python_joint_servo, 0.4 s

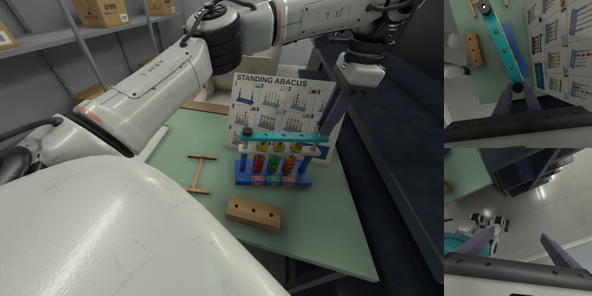R joints -14 100 57 129 -53 115 -127, 250 -340 287, 0 0 -100, 0 -100 0, 128. L joints 107 14 -94 54 -77 100 160, 580 121 227, 0 0 -100, 87 49 0, 29. Torso joints 340. Base. Head 46 44. Camera 127 59 493, 50 52 -69, 72 -70 0
right.servo_j([-0.244, 1.740, 0.993, 2.244, -0.925, 2.005, -2.215])
right.gripper.move(0.128)
left.servo_j([1.862, 0.245, -1.641, 0.938, -1.340, 1.742, 2.791])
left.gripper.move(0.029)
torso.move(0.340)
base.move(0.000, 0.000, 0.000)
head.move(0.800, 0.768)

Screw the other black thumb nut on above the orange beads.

left.servo_j([1.846, 0.254, -1.645, 0.955, -1.346, 1.724, 2.797])
left.gripper.move(0.000)
